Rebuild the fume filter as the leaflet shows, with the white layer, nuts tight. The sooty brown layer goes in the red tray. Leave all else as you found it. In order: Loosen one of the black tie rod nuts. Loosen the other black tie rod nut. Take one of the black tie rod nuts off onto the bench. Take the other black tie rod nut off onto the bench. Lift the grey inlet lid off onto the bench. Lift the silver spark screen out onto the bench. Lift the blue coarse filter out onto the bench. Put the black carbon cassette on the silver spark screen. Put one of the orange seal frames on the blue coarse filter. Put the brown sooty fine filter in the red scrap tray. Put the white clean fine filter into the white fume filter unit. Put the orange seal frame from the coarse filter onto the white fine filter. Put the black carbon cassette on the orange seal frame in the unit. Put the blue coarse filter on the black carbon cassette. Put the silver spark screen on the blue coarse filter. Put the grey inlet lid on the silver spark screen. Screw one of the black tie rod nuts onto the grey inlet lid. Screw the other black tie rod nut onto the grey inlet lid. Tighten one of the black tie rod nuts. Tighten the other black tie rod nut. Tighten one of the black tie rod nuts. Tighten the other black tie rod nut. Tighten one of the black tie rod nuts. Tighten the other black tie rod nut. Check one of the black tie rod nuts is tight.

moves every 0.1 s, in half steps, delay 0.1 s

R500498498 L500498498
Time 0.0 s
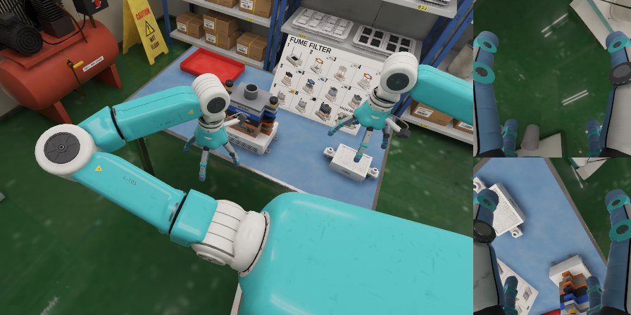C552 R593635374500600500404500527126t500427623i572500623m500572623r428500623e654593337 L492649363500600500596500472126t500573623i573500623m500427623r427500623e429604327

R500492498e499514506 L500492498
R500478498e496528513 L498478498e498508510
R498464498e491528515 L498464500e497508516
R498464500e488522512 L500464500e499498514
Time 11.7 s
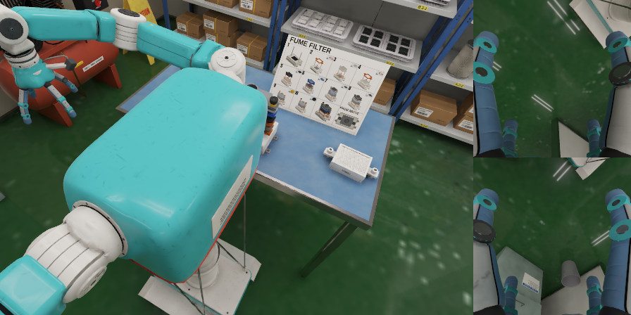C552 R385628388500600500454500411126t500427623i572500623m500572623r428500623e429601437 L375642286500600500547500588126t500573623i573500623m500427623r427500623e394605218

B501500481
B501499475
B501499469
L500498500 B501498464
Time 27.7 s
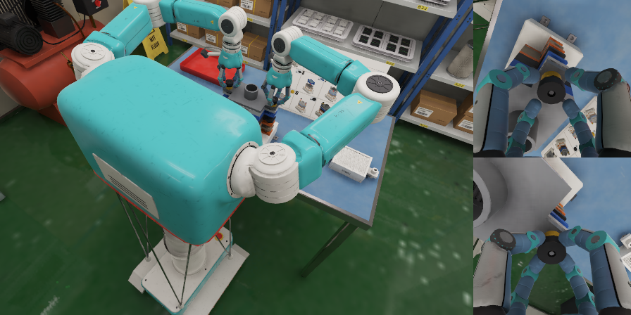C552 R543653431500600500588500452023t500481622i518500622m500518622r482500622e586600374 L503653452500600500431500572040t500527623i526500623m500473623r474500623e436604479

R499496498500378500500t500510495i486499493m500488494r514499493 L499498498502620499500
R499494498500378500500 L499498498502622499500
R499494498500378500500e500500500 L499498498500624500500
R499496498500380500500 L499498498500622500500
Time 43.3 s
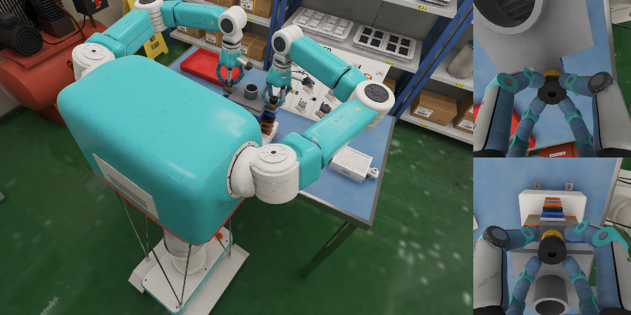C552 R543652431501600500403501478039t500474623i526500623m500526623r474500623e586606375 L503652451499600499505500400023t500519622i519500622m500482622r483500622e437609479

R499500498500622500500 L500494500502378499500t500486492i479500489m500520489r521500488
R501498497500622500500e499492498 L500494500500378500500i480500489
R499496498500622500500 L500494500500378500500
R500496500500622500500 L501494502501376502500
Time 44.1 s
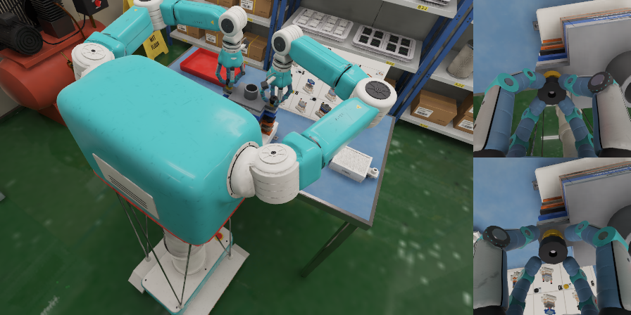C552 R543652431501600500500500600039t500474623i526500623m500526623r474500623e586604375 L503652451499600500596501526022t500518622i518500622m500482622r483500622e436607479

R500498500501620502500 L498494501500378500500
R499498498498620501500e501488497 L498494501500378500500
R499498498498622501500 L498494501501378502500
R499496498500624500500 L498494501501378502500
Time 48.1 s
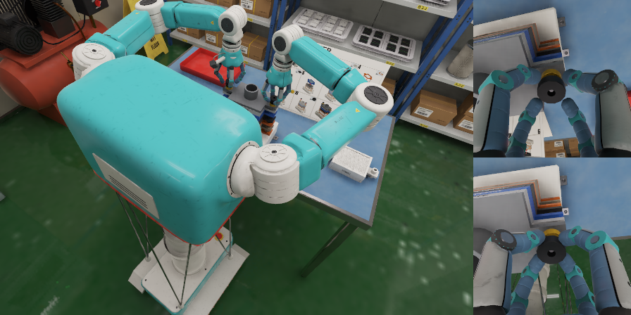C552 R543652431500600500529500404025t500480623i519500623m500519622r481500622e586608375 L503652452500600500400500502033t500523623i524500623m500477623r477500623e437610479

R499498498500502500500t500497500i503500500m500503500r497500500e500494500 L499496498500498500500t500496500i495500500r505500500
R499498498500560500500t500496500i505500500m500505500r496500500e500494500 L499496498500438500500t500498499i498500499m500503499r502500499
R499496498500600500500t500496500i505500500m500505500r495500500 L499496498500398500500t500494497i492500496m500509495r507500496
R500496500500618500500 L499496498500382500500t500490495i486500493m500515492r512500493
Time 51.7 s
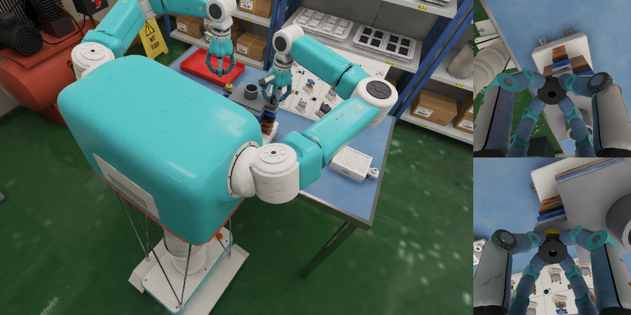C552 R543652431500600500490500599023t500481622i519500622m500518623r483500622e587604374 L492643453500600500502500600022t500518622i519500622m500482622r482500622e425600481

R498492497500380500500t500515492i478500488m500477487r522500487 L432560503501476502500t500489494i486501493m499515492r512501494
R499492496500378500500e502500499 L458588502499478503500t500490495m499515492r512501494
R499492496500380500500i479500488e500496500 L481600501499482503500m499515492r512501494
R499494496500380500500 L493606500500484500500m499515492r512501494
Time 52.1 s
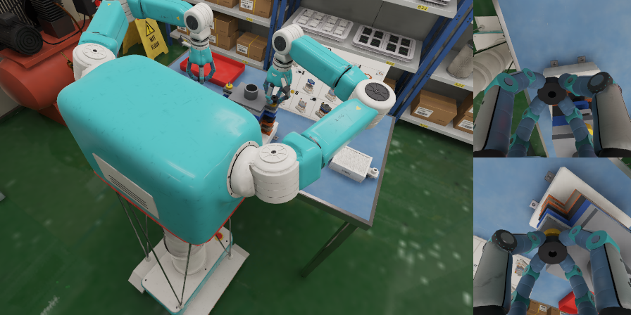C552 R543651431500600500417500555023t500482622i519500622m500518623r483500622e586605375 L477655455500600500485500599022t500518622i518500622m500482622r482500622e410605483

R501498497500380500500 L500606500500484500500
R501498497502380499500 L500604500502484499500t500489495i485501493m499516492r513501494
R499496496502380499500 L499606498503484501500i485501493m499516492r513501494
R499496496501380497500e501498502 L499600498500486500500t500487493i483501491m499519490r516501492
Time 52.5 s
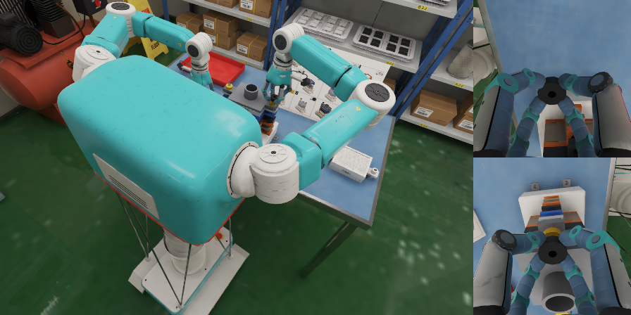C552 R543651431499600500405500470022t500482622i519500622m500518623r483500622e587606375 L476679455500600500473500596022t500518622i518500622m500482622r482500622e409619482

R501498497499380498500 L500588500500488500500t500488494i485501493m499516492r513501494
R501496497500380500500 L500572500502492499500t500487493i483501491m499519490r516501492
R501496497500380500500 L499556498502496499500t500485493i481501490m499521489r518501491
R501498497502380499500 L499542498t500489495i486501493m499516492r513501494
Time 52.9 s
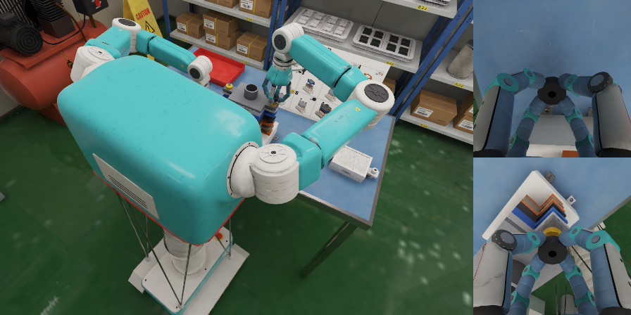C552 R543651431500600500463500407022t500482622i519500622m500518623r483500622e586606375 L476698455500600500465500594022t500518622i518500622m500482622r483500622e410631481

R501498497502380499500e500500500 L499526498i486501494m499515493r512501495
R501498497500398500500 L499514498i486501494m499515493r512501495
R501496497500442500500 Li486501493m499515492r512501494
L500500500i486501493m499515492r512501494
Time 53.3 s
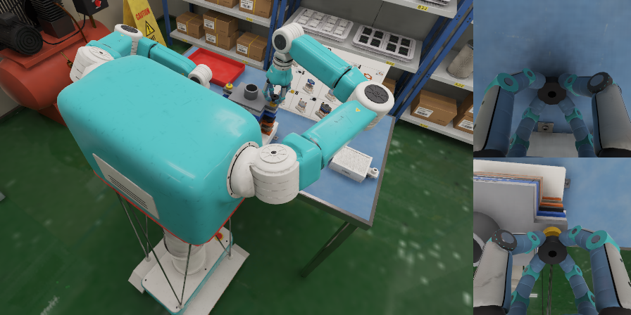C552 R543651431500600500544500410022t500482622i519500622m500518622r483500622e586607375 L476705455500600500465500594022t500518622i519500622m500482622r482500622e410635479

Lt500488494i484501492m499518491r515501493
Li485501493m499516492r513501494
R500494500 Lt500493497i491501496m499510496r508501497
R500484500 L499498498500498500500t500499499i498500499m500502499r501500499
R502472496 Lt500501500i501500500m500499500r499500500
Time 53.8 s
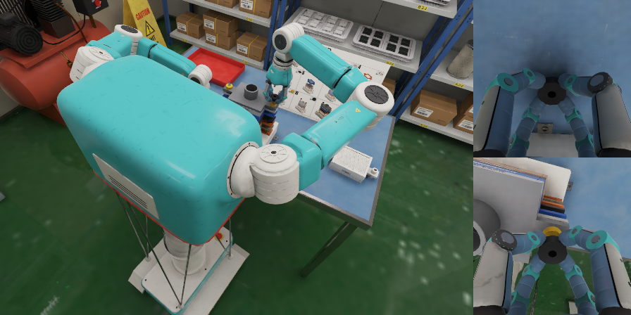C552 R543650431500600500551500414022t500482622i519500622m500518622r483500622e586607375 L476705455500600500465500594022t500518622i519500622m500482622r483500622e410635479

R506462491500504500500 Lt500502500i502500500m500498500r498500500
R517462476500512500500 L499494498500502500500t500503500i503500500m500497500r497500500
R540476448500530500500 L499484498t500506500i506500500m500493500r493500500
R562492424500544500500 L501466497t500507500i507500500m500492500r492500500
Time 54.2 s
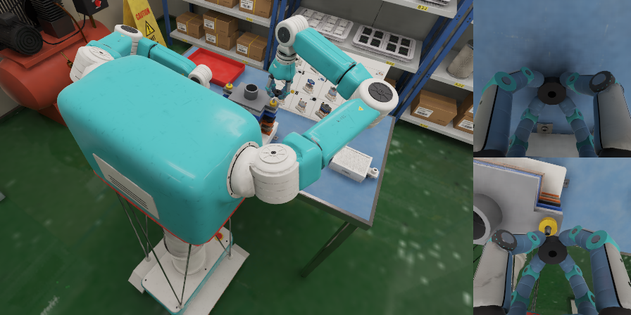C552 R545644429500600500547500412022t500482622i519500622m500518622r483500622e588604373 L476705455500600500464500593028t500521623i521500622m500480623r480500622e409635479

R571500412500550500500 L501448497i506500501r493500501
R566514416500554500500e548500401 L499428498500502500500t500506501i506500501m500493501r493500501
R553544432500556500500 L499408498500510500500t500513501i513500501m500487501r487500501
R538574452498558501500 L501392497500520500500t500512500i513500500m500487500r487500500
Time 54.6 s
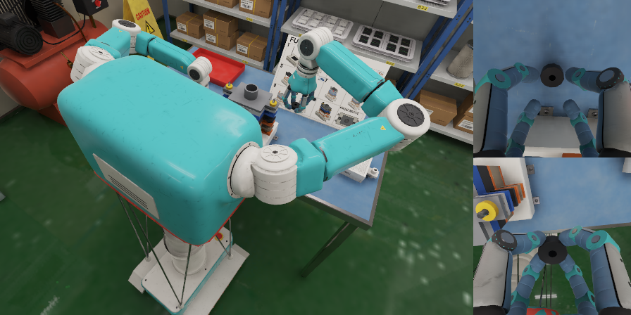C552 R558645412500600501513501401022t500482622i519500622m500518622r483500622e599604354 L476695455500600500465500594043t500528623i528500623m500472623r472500623e409629481

R519598475498554501500 L501386497500530500500t500509500i510500500r490500500
R506608491499548498500 L501386497498536501500
R500612500499546498500 L499386498498536501500m500498500e501428504
R498610501500546500500 L502386496500536500500
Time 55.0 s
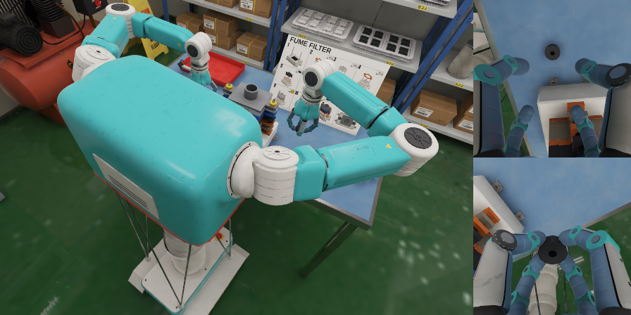C552 R563664405500600500474500403022t500482622i519500622m500518622r483500622e602613345 L476672455500600500485500599067t500540623i540500623m500460623r460500623e409616483

R499610498500544500500 L510388493500540500500
R499604498502542499500r521499488 L528394491500544500500
R499594498502536499500 L554412483500548500500
R500580500500526500500 L578434476498548501500
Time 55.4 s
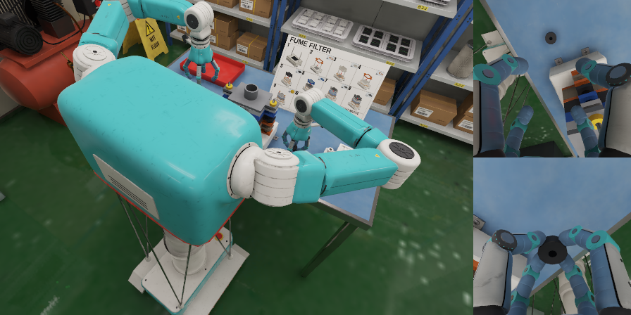C552 R563688405500600499444500417022t500482622i519500622m500518622r483500622e601626345 L479649454500600500514500599068t500541623i541500623m500459623r459500623e413603482

R502564499500514500500 L594460471498546501500
R499546498 L602480471500542500500
R499530498 L605492469502540499500
R499516498 L602498468501538497500
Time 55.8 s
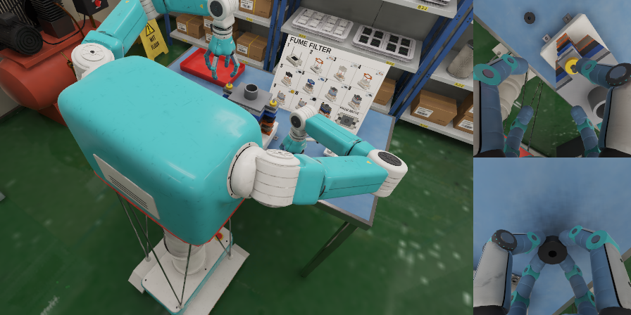C552 R563703405500600499434500425022t500482622i519500622m500518622r483500622e599635345 L498640448499600500547501588068t500541623i541500623m500459623r459500623e434599479

L594498471499534498500
L579498477501528497500
L554498483502520499500
L531498488502512499500
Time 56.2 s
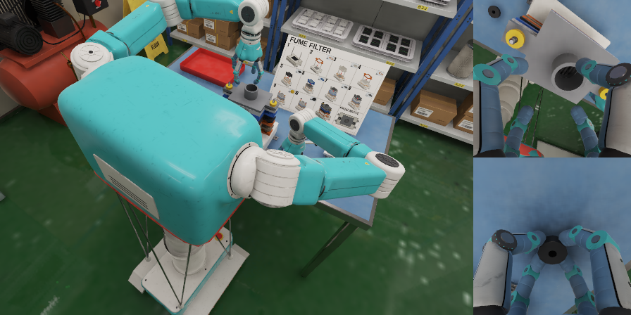C552 R563706405500600499434500425022t500482622i519500622m500518622r483500622e598636345 L518640442499600500567501574068t500541623i541500623m500459623r459500623e453599471

hold
L502496499
hold
hold
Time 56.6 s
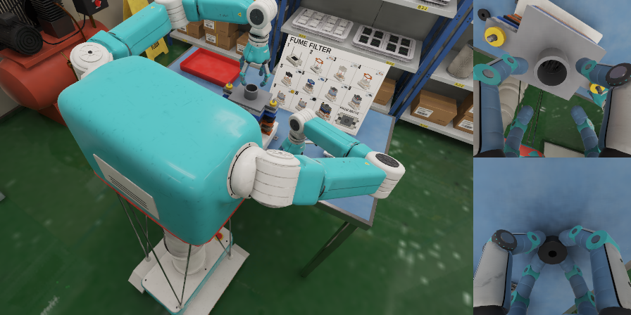C552 R563706405500600499434500425022t500482622i519500622m500518622r483500622e598636345 L523640441500600500571500570068t500541623i541500623m500459623r459500623e456598469

Rt500510495i487499494m500486493r513499494 L499506498
R500498500501498502500t500502499i498500499m500497499r502500499 L499518498
Rt500499500i501500500m500501500r499500500 L500530500
R499496498500500500500t500498500i502500500m500502500r498500500 L500538500
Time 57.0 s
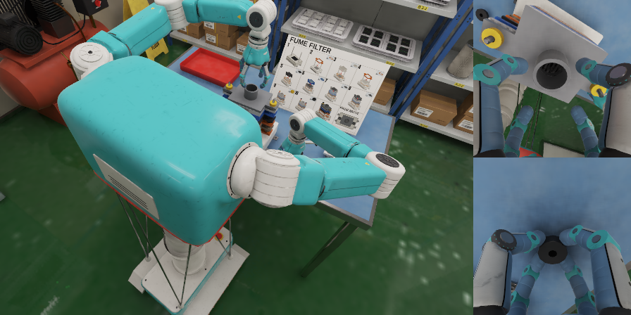C552 R563706406500600500435500424024t500481623i520500622m500519623r482500623e598636345 L523642441500600500571500570068t500541623i541500623m500459623r459500623e456599469

R497486499t500497500i503500500m500503500r497500500 L499540498
R497472499t500494500i506500500m500507500r493500500 L499536498
R499452498t500493500i507500500m500508500r492500500 L499528498
R501436497500504500500r493500500 L499520498t500496500i496500500m500504500r504500500
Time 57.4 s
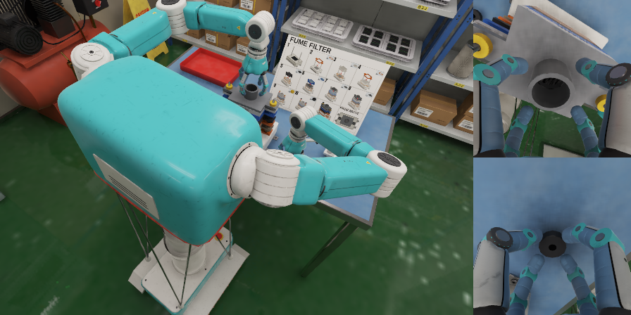C552 R563702406500600500435500424034t500476623i524500622m500523623r477500623e599635345 L523651441500600500571500570068t500541623i541500623m500459623r459500623e456604470

R508428494500518500500 L499510498t500488500i488500500m500512500r512500500
R519428489500538500500e513454484 L497502499500498500500t500488500i488500500m500512500
R531430486500562500500e513458474 Li489500500m500512500r511500500
R539434483500580500500e513462467 L499496498500502500500t500495498i493500498m500507498r507500498
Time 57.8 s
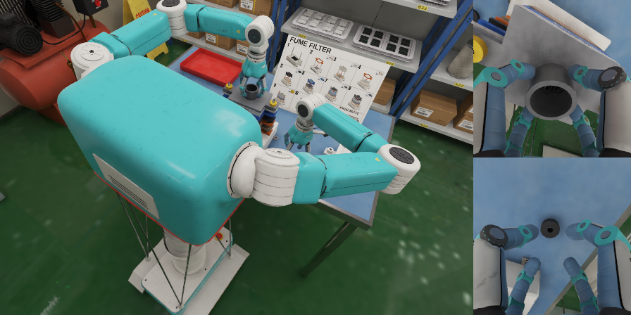C552 R566687404500600500421500439043t500472623i528500622m500528623r472500623e601627343 L523653441500600500571500571048t500530623i531500623m500469623r469500623e456606470

R542438480498588501500e512466465 L499498498500502500500t500490496i486500495m500515495r514500495
R544436482498592501500e511468463 Lt500484493i477500490m500523490r522500490
R544436482500592500500e508470465 Lt500484493i477500489m500524489r523500490
R545436481500592500500e506466467 L499494498i477500490
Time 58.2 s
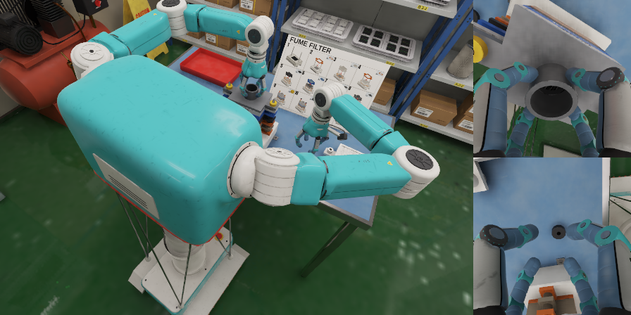C552 R575674400500600500400500500043t500472623i529500622m500528623r472500623e604619335 L523653441500600500571500570043t500527622i528500622m500471623r472500622e456606470

R545436481500590500500e504462471 L499488498t500485494m500523490
R542440483500586500500 L499482498
R531452486500568500500 L499476498
R521468488498544501500 L499472498
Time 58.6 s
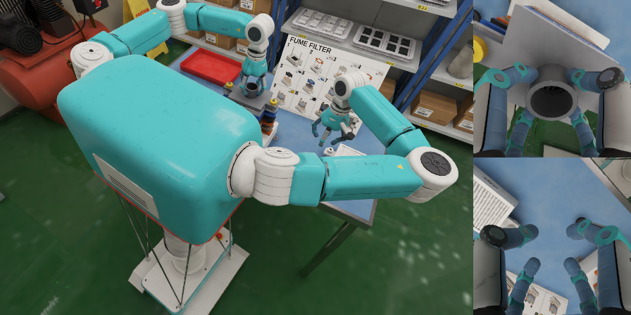C552 R585662397500600500420500560043t500472623i529500622m500528623r472500623e605612328 L523652441500600500571500570043t500527622i528500622m500471623r472500622e456605470

R510482493500522500500 L499460498
R503494498500508500500 L499454498
L499458498
L498472497
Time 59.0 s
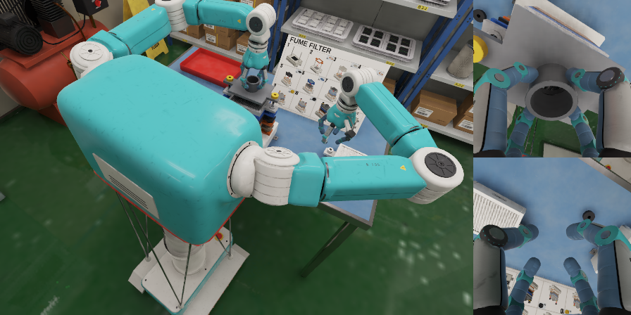C552 R587659396500600500430500571043t500472623i529500622m500528623r472500623e605609326 L523644441500600500571500570043t500527622i528500622m500471623r472500622e456601469

L499484498
L499492498
hold
hold
Rt500495502i504500502m500505502r495500502
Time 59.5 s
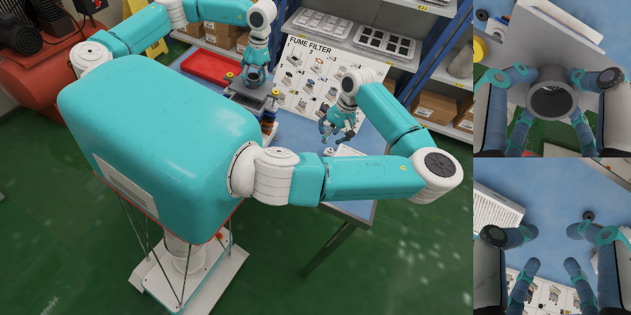C552 R587659396500600500430500571043t500472623i529500622m500528623r472500623e605610326 L523642441500600500571500570043t500527622i528500622m500471623r472500622e456599469

Rt500475504i524500504m500525504r475500504
Rt500447495i553500495m500553495r447500495
Rt500437481i566500479m500566479r434500479
Rt500449473i555500472m500554471r446500472
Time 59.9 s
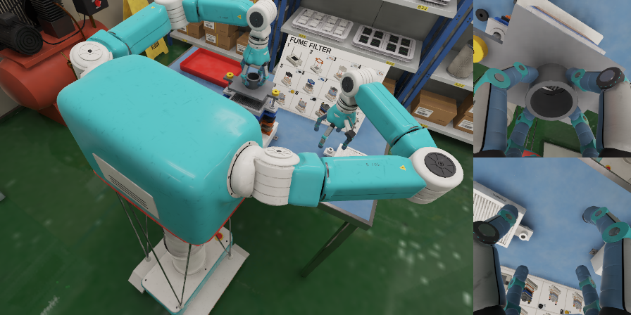C552 R587659396500600500430500571115t500435625i562500625m500563626r437500626e605610326 L523642441500600500571500570043t500527622i528500622m500471623r472500622e456599469

Rt500472478
hold
hold
hold
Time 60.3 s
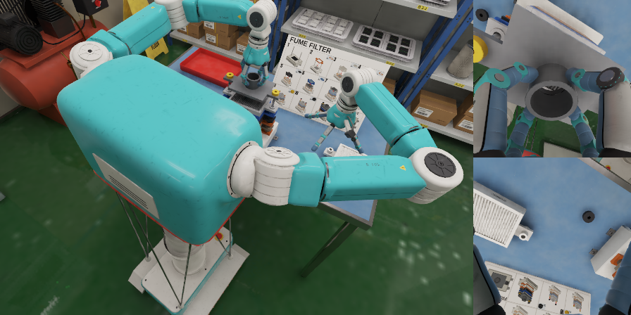C552 R587659396500600500430500571126t500395599i604500600m500602603r396500600e605610326 L523642441500600500571500570043t500527622i528500622m500471623r472500622e456599469

R492488503t500506505i491500508m500495504r509500508 L489496502
R482478510t500511509i488500510m500491507r512500510 L478496508
R464462522m500492506 L461496517
R447450532500502500500t500501499i493500504m500497502r507500504 L445496526
R433444541500504500500i492500505r508500505 L427494536
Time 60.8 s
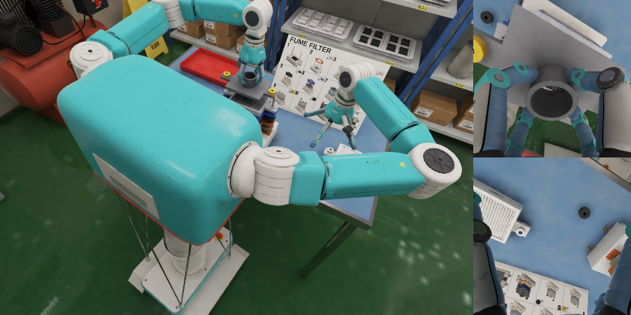C552 R583655399500600500430500571126t500411614i593500611m500593611r407500611e604609330 L519642443500600500571500570043t500527622i528500622m500471623r472500622e452599471

R423446551t500498496i495500503m500507493r504500503 L416496541
R417456555500502500500t500505503i495500504m500514486r505500504 L411496544
R413468557t500507505i497500502 L411496544
R410480557500502500500e461482592 L410494542
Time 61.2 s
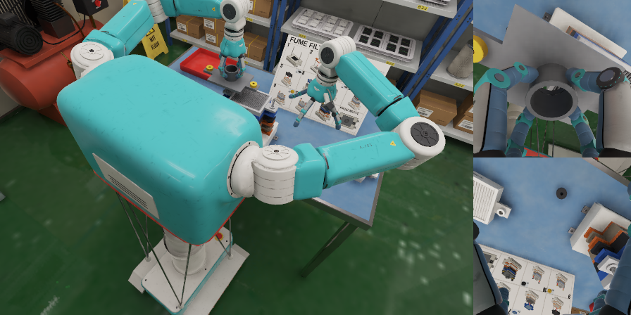C552 R568645409500600500431500573126t500409611i587500614m500594610r413500614e601606347 L502642452500600500571500570043t500527622i528500622m500471622r472500622e435600479

R409488558i495500503m500503497r505500503e455468587 L410496542
R408492561t500507504i487500506m500495505r513500506e450472583 L409496544
R410496560t500501501i501500500m500496504r500500499e443484583 L410498542
R409500558500502500500i504500498m500490507 L415512542
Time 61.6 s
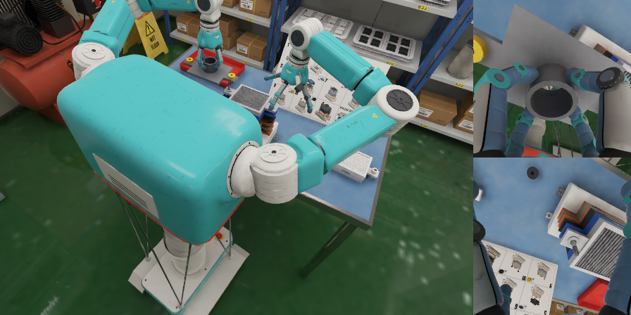C552 R549642423500600500432500573126t500415616i581500618m500601604r419500618e592600367 L483642462500600500571500570042t500527622i528500622m500471622r472500622e414601482

R412498558t500498499i506500497m500490507 L419528541
R418498554m500490506 L426554537
R430496546t500504502i495500503m500499501r505500503 L437574531500498500500
R448496531t500510505i486500506m500494504r514500507 L445590526
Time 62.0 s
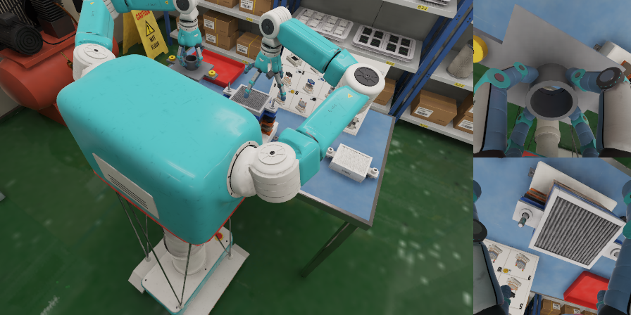C552 R531642436500600499433501574126t500415616i584500616m500589613r416500616e578599383 L466649472500600500571500570043t500527622i528500622m500471622r472500622e394603480

R469498519t500499499i501500499m500496502r499500499 L451594524
R486498507t500496498r495500498 L453596523
Rm500499501r492500496 L454596525503498501500
L453594523
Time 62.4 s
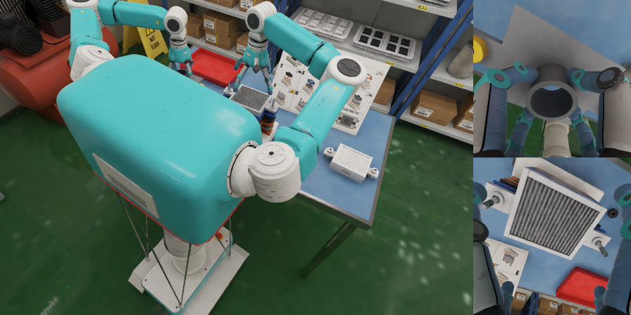C552 R523642441500600499433501574126t500418617i581500618m500584615r419500618e571599389 L455669477500600499571501571042t500527622i528500622m500471622r472500622e382611477

L454590522
R499498498 L464582518
L475570513
L487554506
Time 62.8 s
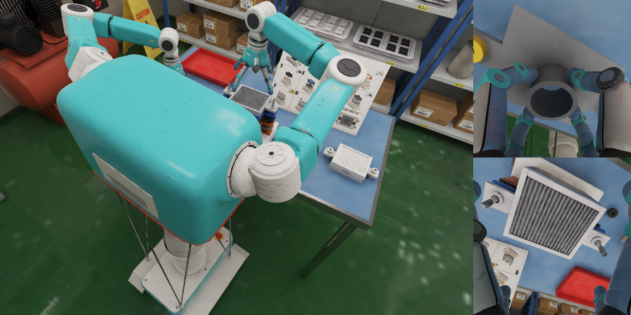C552 R523642441500600500433500574126t500415616i584500616m500585616r416500616e571599389 L446690482500600500570500571043t500527622i528500622m500471622r472500622e376618474

L496540501
L499526498
L499516498
hold
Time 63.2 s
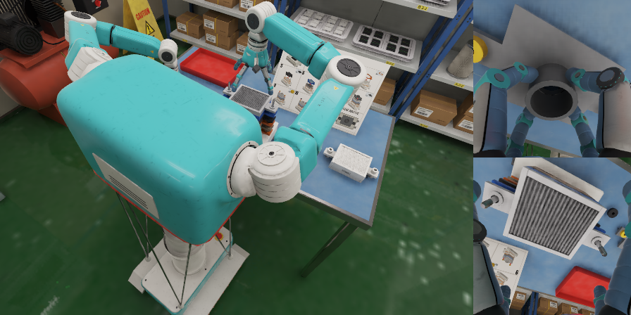C552 R523642441500600500433500574126t500415616i584500616m500585616r416500616e571599389 L444700483500600500570500571042t500527622i528500622m500471622r472500622e376623473

hold
hold
hold
R499510498 L499498498t500489496i483500493m500518493r517500493
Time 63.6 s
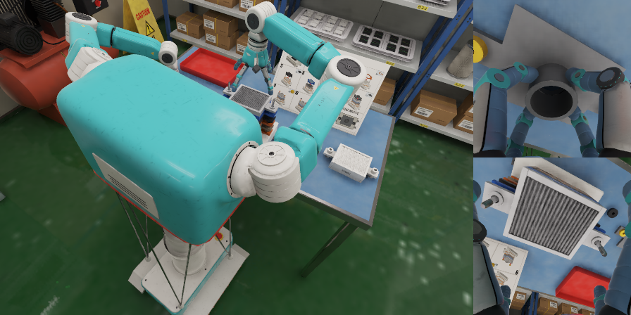C552 R523642441500600500433500574126t500415616i584500616m500585616r416500616e571599389 L444701483500600500570500571042t500527622i528500622m500471622r472500622e376623473

R500526500 L499498498500498500500t500496499i494500498m500506498r506500498
R500546500 Lt500501500i501500500m500499500r499500500
R500560500 L499494498500502500500t500502500i502500500m500498500r498500500
R499558498 L499486498t500503500i503500500m500497500r497500500
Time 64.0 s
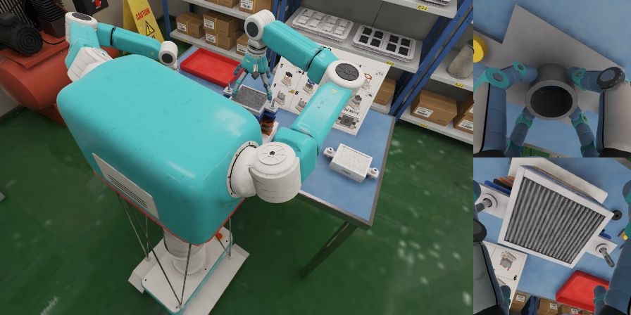C552 R523650441500600500433500574126t500415616i584500616m500585616r416500616e571603389 L444701483500600500570500572046t500529623i530500623m500470623r470500622e376623473

R499548498 L501474497t500504500i504500500m500496500r496500500
R499536498 L501454497t500510500i509500500m500491500r491500500
R499528498t500506504i497500503m500494504r503500503 L502438499i509500500
R499514498500494500500t500513507i489500507m500486507r511500507 L508420497
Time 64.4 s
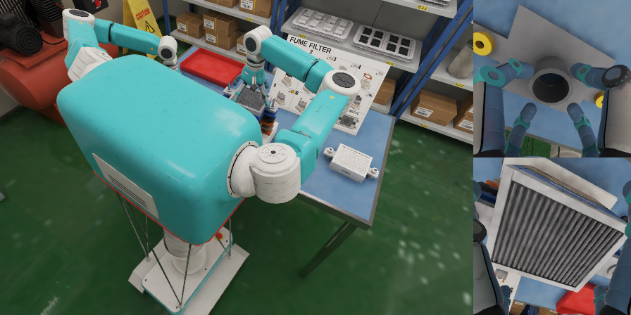C552 R523660442500600500433500574126t500415616i584500616m500585616r416500616e572609389 L444694483500600500570500571059t500536623i536500623m500464623r464500622e375621473

R499504498500490500500t500513506i488500507r512500507 L517404493r497500501e506456505
Rt500510504i486500505m500487504r514500505e502500499 L529396490t500501501r498500501e517456510
Rt500502500i487500502m500502499r513500502 L536398489i501500501
R500496500500498500500t500494497i489500501m500503499r512500501 L536408489
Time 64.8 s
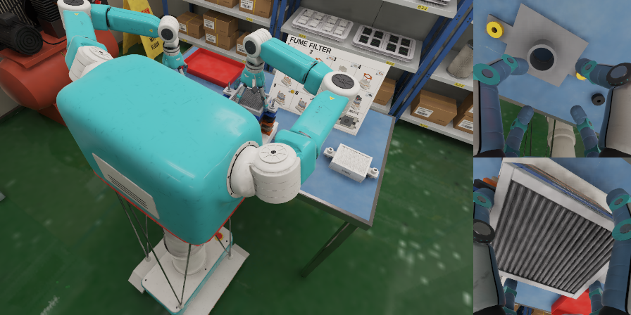C552 R523662441500600500429500571126t500426622i571500623m500575621r429500623e572610389 L449675482500600500570500571067t500540623i540500623m500460623r460500623e376612474

R500496500t500497499i496500502m500489504r504500502 L533418492499502498500
Rt500508503i486500503m500474506r513500503 L523440491
Rt500518506i475500503m500464505r524500503 L514462495
Rt500519506i472500502m500464504r527500502 L506482498
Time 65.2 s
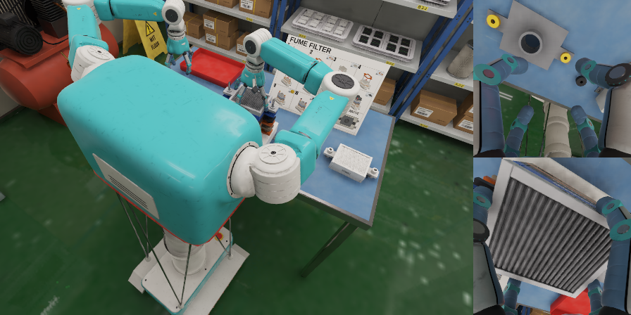C552 R523661442500600500429500570126t500425621i563500625m500571622r438500625e572610389 L455660480500600500571500570067t500540624i541500623m500460623r459500623e382607477

R501498497
hold
hold
Rt500518505
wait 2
R501498497
R501490497
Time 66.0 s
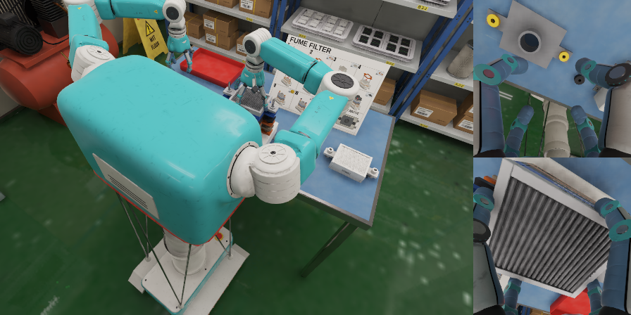C552 R523661442500600499429501570126t500425622i562500625m500570622r439500625e571610389 L456659480500600500571500570067t500540624i541500623m500460623r459500623e383606477

R501482497
R501470497
R501462497
R501448497e500468500
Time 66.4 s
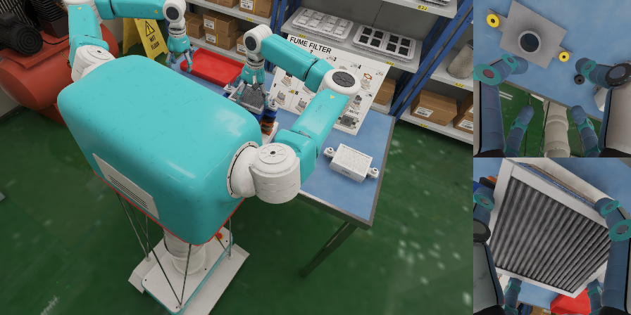C552 R523658442500600499429500570126t500425622i562500625m500570622r439500625e571609389 L456659480500600500571500570067t500540624i541500623m500460623r459500623e383606477

R501438497e497462499
R501444497e497468499
R501462497e499482498
R499478498e501490497
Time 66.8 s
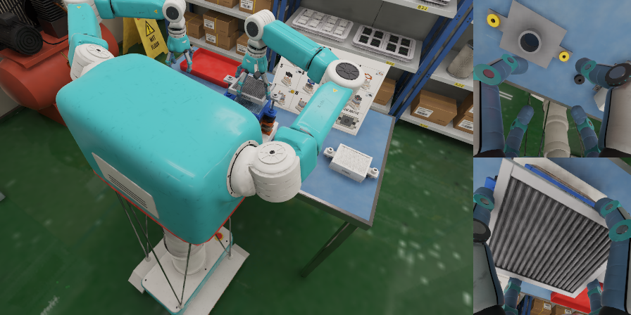C552 R523647441500600500429500570126t500425622i562500625m500570622r439500625e571602389 L456659480500600500571500570067t500540624i541500623m500460623r459500623e383606477

L499496498
hold
hold
Lt500501500m500499501r499500500
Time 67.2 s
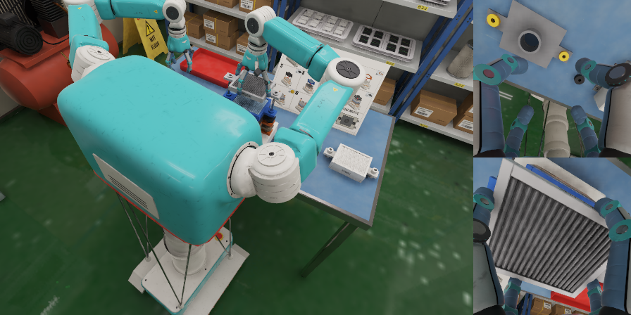C552 R523645441500600500429500570126t500425622i562500625m500570622r439500625e571601389 L456658480500600500571500570067t500540624i541500623m500460623r459500623e383606477

Lt500511501i510500501m500489502r489500501
Lt500534498i533500498m500466498r467500498
Lt500550487i551500487m500450487r450500487
Lt500549477i552500475m500448475r448500475
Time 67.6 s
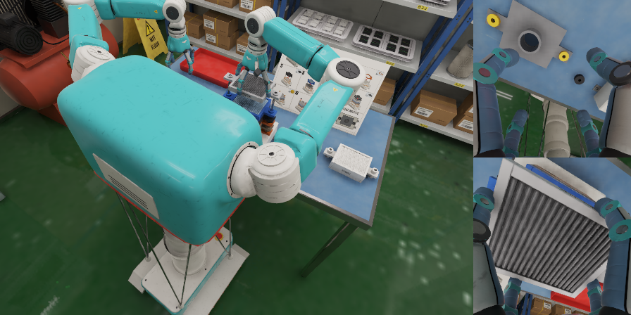C552 R523646441500600500429500570126t500425622i562500625m500570622r439500625e571601389 L456658480500600500571500570109t500562624i560500625m500440625r440500624e383606477

Lt500533477i536500476m500464476r464500476
hold
hold
hold
